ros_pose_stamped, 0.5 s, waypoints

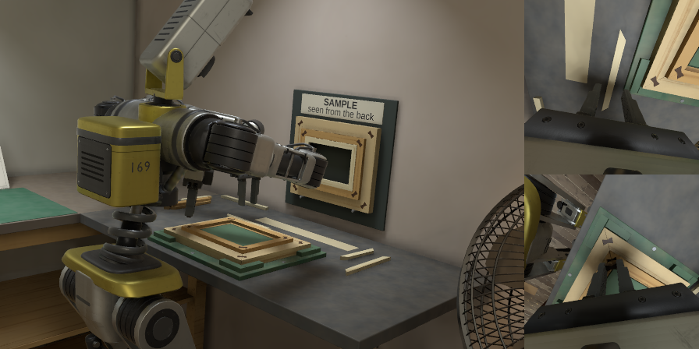R 210 106 948, -7 8 -99, 70 71 0, 19. L 466 161 932, 0 0 -100, -100 0 0, 37. Base. Camera -720 -1091 1339, 69 70 -19, 72 -69 7
right_pose: {position: {x: 0.2104, y: 0.1059, z: 0.9475}, orientation: {x: -0.378, y: -0.924, z: -0.022, w: 0.049}}
right_gripper: {position: 0.0187}
left_pose: {position: {x: 0.4661, y: 0.1610, z: 0.9321}, orientation: {x: -0.705, y: 0.709, z: -0.002, w: 0.000}}
left_gripper: {position: 0.0373}
base: {forward: 0.0000, left: 0.0000, turn_left: 0.000}

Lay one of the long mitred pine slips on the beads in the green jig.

right_pose: {position: {x: 0.2105, y: 0.1045, z: 0.9246}, orientation: {x: -0.371, y: -0.927, z: -0.025, w: 0.046}}
right_gripper: {position: 0.0004}
left_pose: {position: {x: 0.4651, y: 0.1584, z: 0.8897}, orientation: {x: -0.705, y: 0.709, z: -0.001, w: 0.000}}
base: {forward: -0.0001, left: 0.0000, turn_left: 0.000}
